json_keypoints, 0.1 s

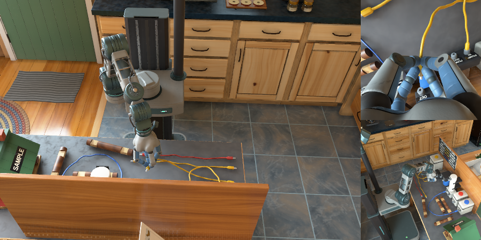R 541 51 158, 20 11 -97, 90 38 23, 8, tips 0 -12 158, 10 0 158, 0 15 155, -16 0 155. Base. Camera 1458 169 1401, -68 0 -73, -1 100 1
{"arm": {"points": [516.4, 37.1, 274.6, 527.8, 45.2, 154.6, 553.4, 55.9, 161.1], "thumb": [0.0, -12.2, 158.1], "index": [10.1, 0.0, 158.0], "middle": [0.0, 15.3, 154.8], "ring": [-16.0, 0.0, 155.0]}, "base": [0.0, 0.0, 0.000]}

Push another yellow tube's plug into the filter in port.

{"arm": {"points": [528.9, 49.0, 284.2, 541.6, 55.8, 164.6, 558.2, 66.3, 168.7], "thumb": [0.0, 20.2, 134.9], "index": [-32.5, 0.0, 119.8], "middle": [0.0, -20.6, 125.9], "ring": [21.0, 0.0, 126.0]}, "base": [-0.1, 0.0, 0.000]}
